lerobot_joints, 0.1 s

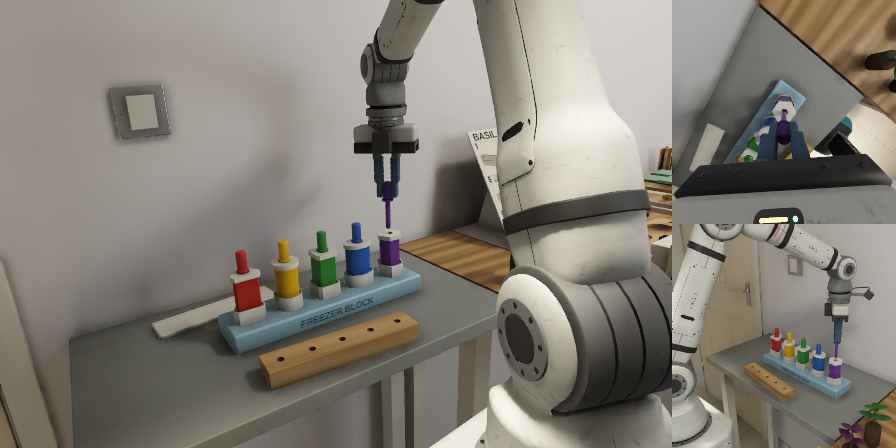R joints 23 19 99 0 61 31, 529 -204 203, 0 0 -100, -81 -59 0, 16. Torso joints 453. Base. Camera -94 346 409, 78 -54 -31, -58 -81 -6
{"j1.pos": 23.4, "j2.pos": 19.1, "j3.pos": 99.2, "j4.pos": -0.1, "j5.pos": 61.4, "j6.pos": 30.7, "grip.pos": 14, "t1.pos": 452.5, "forward.pos": 0.0, "left.pos": 0.0, "turn_left.pos": 0.0}

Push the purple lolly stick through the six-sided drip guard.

{"j1.pos": 23.5, "j2.pos": 19.6, "j3.pos": 100.1, "j4.pos": -0.1, "j5.pos": 60.0, "j6.pos": 30.6, "grip.pos": 8, "t1.pos": 452.5, "forward.pos": 0.0, "left.pos": 0.0, "turn_left.pos": 0.0}
